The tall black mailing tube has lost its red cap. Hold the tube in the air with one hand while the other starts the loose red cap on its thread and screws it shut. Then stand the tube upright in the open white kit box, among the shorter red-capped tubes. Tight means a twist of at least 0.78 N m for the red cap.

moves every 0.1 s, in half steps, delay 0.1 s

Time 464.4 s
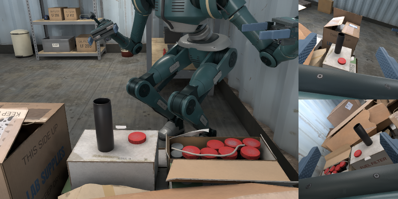C522 R448541525511508401409541493110e473573638 L568525435400507495495497600110e621557504

hold
R500506500 L500506500
R500520500e500518500 L500520500e500518500
R500536500e500536500 L500538500e500536500
R500548500e502546500 L500548500e500546502
R500550500e504544502 L500550500e498546502
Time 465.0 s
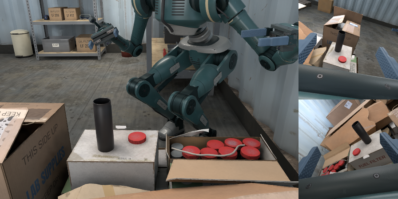C522 R448548525511508401409541493110e474578638 L568531435400507495495497600110e621563504

R500550500e502544502 L500548500e498546502
R500536500e496544498 L500536500e502542498
R500518500e492532496 L500518500e502528494
hold
hold
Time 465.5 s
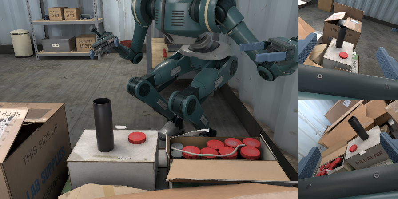C522 R448556525511508401409541493110e473587638 L568539435400507495495497600110e621571504

hold
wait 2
R500500498
R504494490496498498500
R509488480490494498500e493504486
R516480469484492495500e487504477
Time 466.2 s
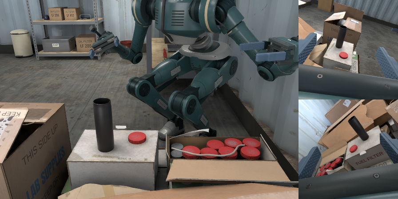C522 R448555524512506401409542491110e472588636 L568539435400507495495497600110e621571504

R520474457480490493500e483504469
R525466447476488491500e480506459
R529462439473488489500e476506451
R533460432473488487500e473504443
R536460424473488487500e469500436
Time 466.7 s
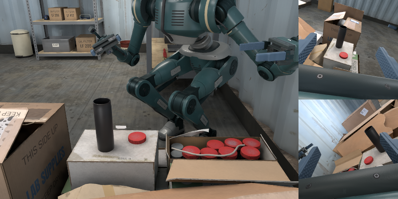C522 R455547511521484404415545474110e467589625 L568539435400507495495497600110e621571504

R540462418475490485500e465496428
R544468412481492483500e464492424
R549480404487494485500e462486420
R551494400492496490500e460478418
R555510397502500492500e460470416
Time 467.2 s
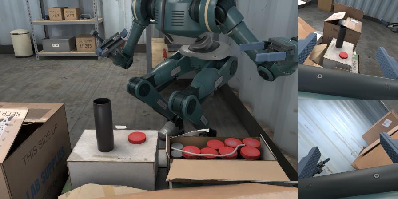C522 R466539488525464410423550459110e457586604 L568539435400507495495497600110e621571504

R555528397510504496500e460462418
R553546400518506505500
R547566404523508513500
R536580414527512519500e466446426
R524590423531516526500e469444430
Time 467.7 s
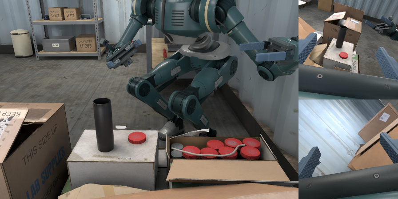C522 R479550462522477405420552469110e449575584 L568539435400507495495497600110e621571504

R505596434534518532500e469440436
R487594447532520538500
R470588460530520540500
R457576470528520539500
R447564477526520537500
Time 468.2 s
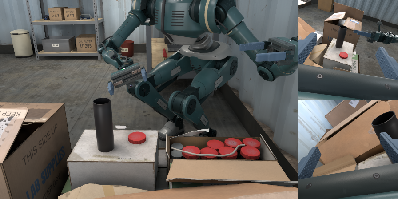C522 R476574448507508401404529496110e443560570 L568539435400507495495497600110e621571504

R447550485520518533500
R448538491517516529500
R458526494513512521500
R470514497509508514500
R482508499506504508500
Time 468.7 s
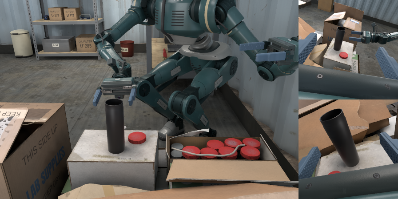C522 R463585445488523403401503513110e441553564 L568539435400507495495497600110e621571504

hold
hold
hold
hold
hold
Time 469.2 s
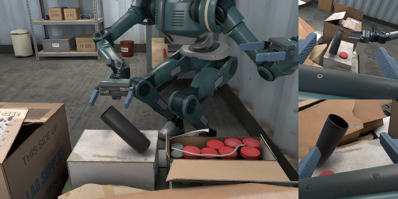C522 R462585445487524404401500514110e441552564 L568539435400507495495497600110e621571504

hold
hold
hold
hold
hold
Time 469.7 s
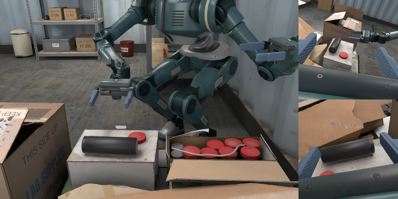C522 R462585445487524404401500513110e441552564 L568539435400507495495497600110e621571504

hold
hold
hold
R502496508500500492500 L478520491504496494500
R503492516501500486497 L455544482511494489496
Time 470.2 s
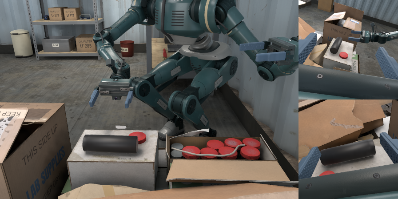C522 R462585445487524404401500513110e441552565 L568539435400507495495497600110e621571504

R503488522501500478500 L435564475517492483500
R505486524501500474496 L423572474519494479496
R503484528503500472500 L415574478517498475500
R503482530503500472500 L413574482517500475500
R502480532501500472500 L411572486515504473500
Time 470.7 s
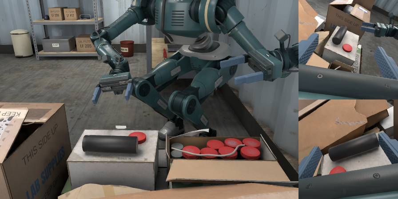C522 R463582451492528404403521514105e435551571 L549557429404526493489484598103e620570499

R502480532501498472497 L409570487513506473495
R500480532501498472500 L404566491511510471500
R500478534501498472500 L402564493510512468500
R502478536503500472500 L404560495506514466500
R500476536503500474500 L406556497502516466496
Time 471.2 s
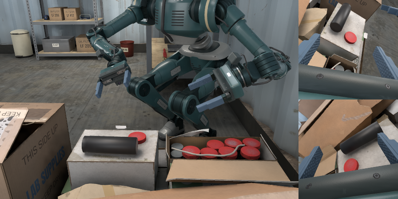C522 R464576460501531405412545514102e429549579 L524574426414550505492476597098e613562481

R499478528501500478500 L410550498498516466500
R499486522501500484497 L412546496494516464500
R501494512 L416542496492516464500
R500498504500498498500 L420536496490516465496
L424530494486516467500
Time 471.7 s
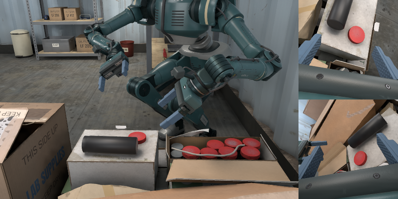C522 R464572466505532405419557515099e426547584 L502587425435575514499481598091e590559466

R498500500500500500500 L430526493483514469500
R500500500 L436522493479512469500
L440520493479512469500
L452512492481508475500
L466508492485506483497
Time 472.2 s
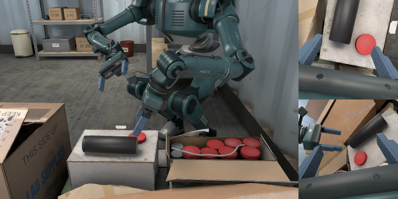C522 R463572466505532405419557515099e426547584 L484593423461592507508495600090e566555461

L484504495492502492500
hold
hold
hold
hold
hold
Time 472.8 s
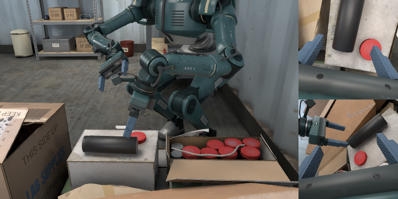C522 R463572466505532405419557514099e426547584 L482594422466594503509500600087e562554461

L494520500498500500495
L488540497498500500490
L484556497
L484556497
L484552499
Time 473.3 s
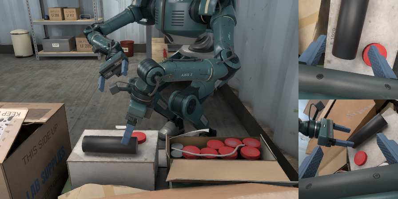C522 R463572466505532405419557515099e426547584 L479604422466594503509500600077e559557463

L484546499
L486536499
L488530501
L492520500500498500500
L494514500500498500460
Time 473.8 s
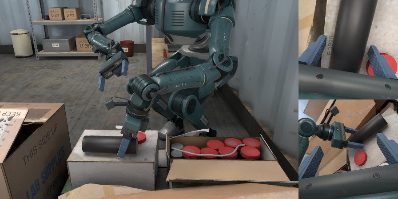C522 R464572466505532405419557514099e426547584 L475614422466594503508500600077e554559465

L498506500500500500460
L500502500500502500460
L500500500500500500460
L500500500500500500460
L500500500500500500490
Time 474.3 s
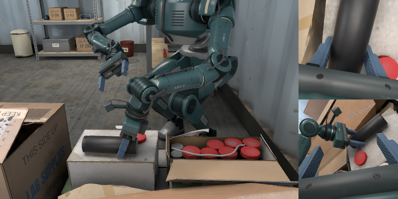C522 R464572466505532405419557514099e426547584 L475614422466594503509500600053e554559465

L500500500500500500490
L500500500500500500490
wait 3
L500482502
L500462504500500502500
L496452508501500514500
L491456512503500526500
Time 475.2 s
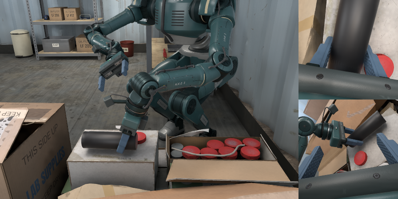C522 R464572466505532405419557514099e426547584 L475608423463593503509500600053e556559465

L489460515504500534500
L489460519504500536500
L489464523504500536500
L487466525504502536500e543520514
L487468529504502536500
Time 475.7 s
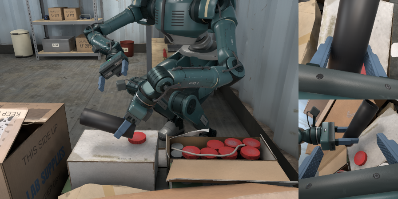C522 R463572466505532405419557514099e426547584 L472598428436576506509500600053e568564467

L486470533504500534500
L486472537502500534500
L486472539502500536500
L486476543504500536500
L486478547504500536500
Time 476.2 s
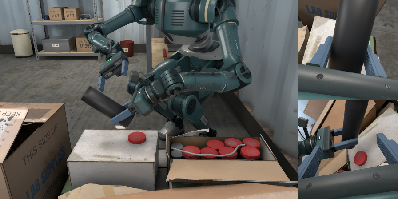C522 R464572466505532405419557514099e426547584 L468591438415552508509501600053e577572475

L485478551504500536500
L487480551504500534500
L490486544503500528500
L492492534501500520500
L495496518501500512500
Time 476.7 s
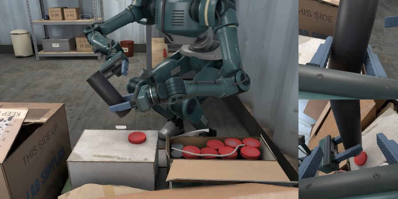C522 R464572466505532405419557514099e426547584 L465587450404528509509501600053e580581486

L498498506
hold
hold
R499510478500500500492
R500520454500500500484
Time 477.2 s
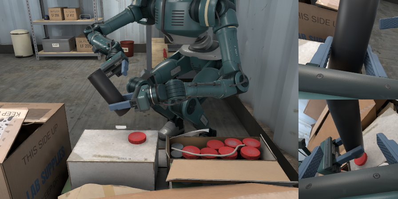C522 R463573465505531405419557514096e426547583 L465586451404525509509500600053e580581487

R503528438
R503526436500500500491
R503524440
R502518450
R502512466500500502500
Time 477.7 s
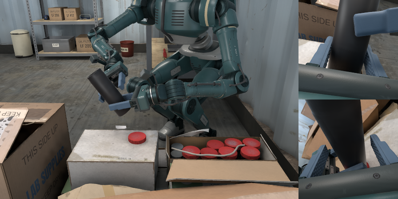C522 R464580448506532405419557514078e435549570 L465586451404526509509500600053e580581487

R501506480500500502460
R500504490500500500460
R500502494500500498460
R500500498500500498460
R500498500500500500460
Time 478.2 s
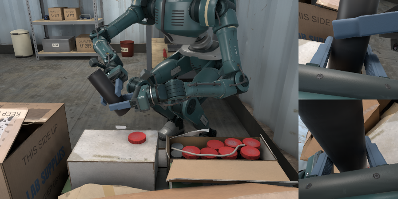C522 R464580446506532405419557514052e437549567 L465586450404526509509500600053e580581487

R500498500500500500490
R500500500500500500490
R500500500500500500490
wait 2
L500500500500500500536
hold
L500500500
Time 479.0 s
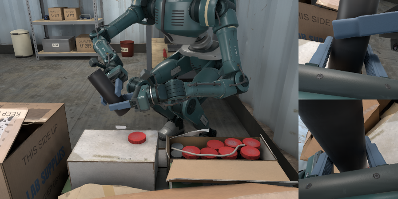C522 R464580446506532405419557514051e437549567 L465586451404525509509500600064e580581487

hold
hold
hold
R494498504 L512498499
R484494509500500502500 L534492498
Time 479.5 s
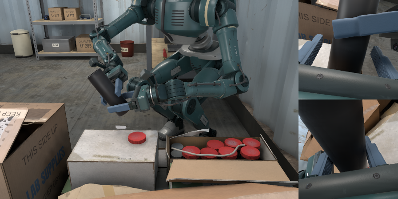C522 R464580446506532405419557514051e436549568 L465586451404525509509500600089e581581487

R477492513502502508500 L550492496496502494500
R479494513501504518500 L550496496491502486500
R485496513501504524500 L540502496487504477500
R487500515503504526500 L530506497483504471500
R487500517503504528500 L522508497481504469500
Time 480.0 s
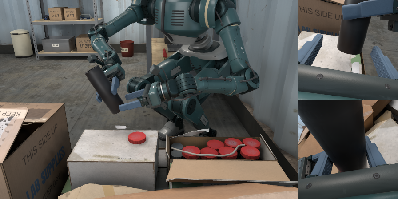C522 R459579449499533406413546517051e433546570 L476586450408537508511506599089e591576482

R487502519503504528500 L520510499481504469500
R487502521503504526500 L520510497482504467500
R489502521501506526500 L518510497482504467500
R487502523501506528500 L516512497482504467500
R489506527503504526500 L516514499481506469500
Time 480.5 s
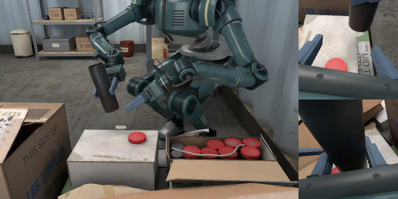C522 R456579455487533406405522521051e431546572 L481588449423563503518518597089e591569474

R489504529503504526500 L516512497481506469500
R489506529503504526500 L514514497482504467500
R488506531503504528500 L512514497482504467500
R488506533503504528500 L510514498481504469500
R490508538501506526500 L510514498481504469500
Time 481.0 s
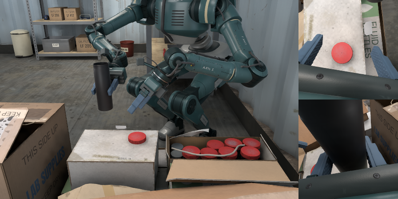C522 R453581463476530408403498525051e429545576 L485591448444582493529527592089e585565469

R490510540501506526500e491498514 L510516496482504467500
R492510540503504526500e491498514 L508516496482504467503
R488508541503504528500e491500516 L506516496481504469500
R490510540503504524500 L504514496483504473500
R494506532501504518500 L502512498487504477500
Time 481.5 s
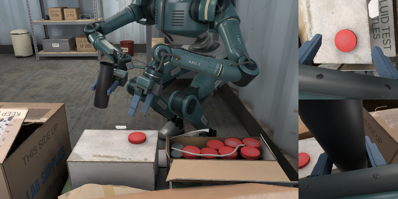C522 R450583474465525410408474528051e427545580 L487595447468593480540532586092e576563466

R497504520499502512500 L502506500491502486500
hold
hold
hold
L496514490506500494500e488492495
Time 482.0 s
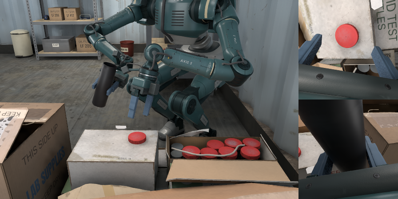C522 R450584477462522410410467529051e426546581 L487597447476594475544533583092e573563466

L495528480515500487497
L493542476521500481500
L495548476523500479500
L497552480523500477500
L499550488521500479497
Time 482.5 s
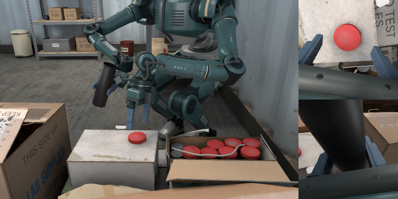C522 R450584477463522410410468529051e426546581 L486606442490599490547513587089e562561466

L498544494515502485500
L500536496508500490500
L502524498
L500514500500498500460
L500506500500500500460
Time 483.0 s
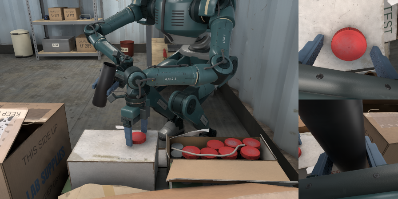C522 R450584477463522410410468529051e426546581 L486615441500600501548499588082e556562467

L500504500500502500460
L500500500500502500460
L500500500500500500490
L500500500500500500490
L500500500500500500490
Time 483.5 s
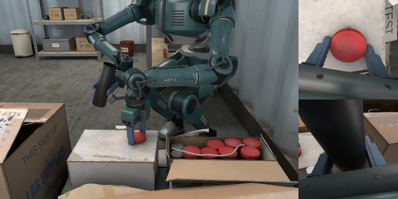C522 R450584477463522410410468529051e426546581 L486616441501600501549499587062e556562467

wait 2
L500478500
L500452502500500502500
L496426504498502506500
L494412508500504508500
L491404514500506510500e507472480
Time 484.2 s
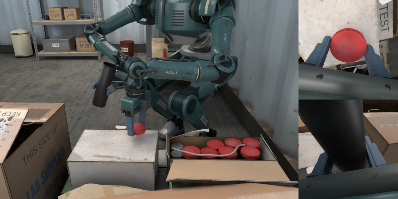C522 R450584477463522410410468529051e426546581 L485602441497600500550502587062e557559465

L489404517500508510500
L485404525497508512500
L482404531499508512500e497468482
L480404537499508514500e497458478
L478408541499508514500e497448476
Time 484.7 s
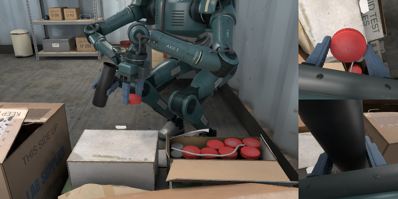C522 R450584477463522410410468529051e426546581 L481574450484599499556510583062e558550460

L475410551499508514500e493446478
L471418557499508514500e485450483
L469426565499510514500
L465438570499510514500
L462454576499510516500
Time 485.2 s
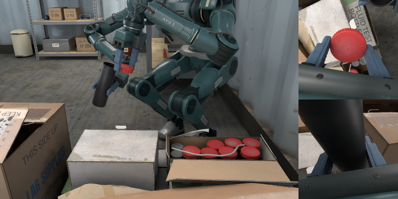C522 R450584477463522410410468529051e426546581 L473556464473596499560517578062e553540457

L464466574497508514500
L471484563500504510500
L478494545500502504500
L489500525
hold
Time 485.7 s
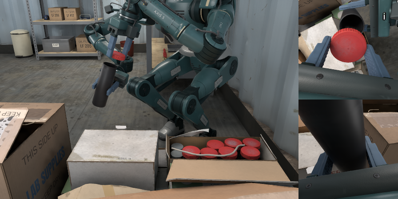C522 R450584477463522410410468529051e426546581 L466551478466594499561523576062e545541459

hold
hold
L490510506
L477522511
L473532513
R500500500 L476534509
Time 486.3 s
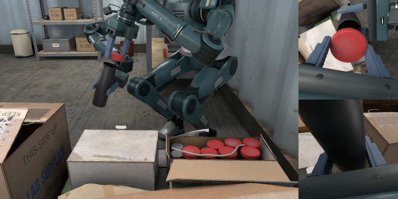C522 R450584477463522410410468529051e426546581 L464554480466594500561522576062e543542461

L482532505
L488528503
L492520502
L494514500
hold
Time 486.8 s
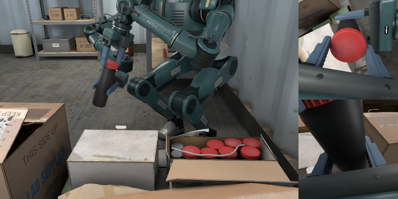C522 R450584477463522410410467529052e426546581 L460562481466594500561522576062e542545463

hold
R502498500500500500500
hold
L500502500498502502500
L498502500494516502500
L498504500488534501500
L498504500478558501500
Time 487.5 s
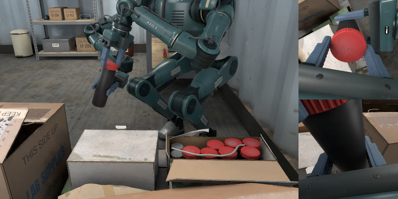C522 R450584477462522410410467530051e426546581 L460562481466594500567524570062e542545462

L498504500470578501500
L498502500468590500500
L498504500466592500500
L498504500468592502500
L498504500468592502500
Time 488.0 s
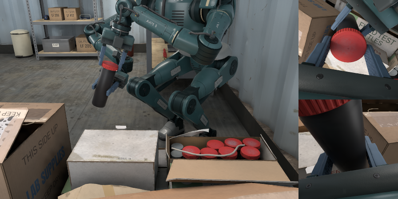C522 R450584477462522410410467530051e426546581 L460562481466594499594534501062e543540460

R502496500 L498502502468590500500
L498502502468592500500
L498504502468592500500
L500504502468592502500
L500504502468592500500
